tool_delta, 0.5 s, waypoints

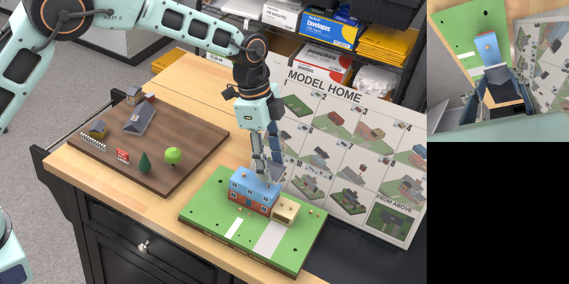R 169 707 730, 29 94 -16, 49 0 87, 57. Base. Camera 865, 4 66 75, 100 -6 0

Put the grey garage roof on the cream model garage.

R461491566500499502490
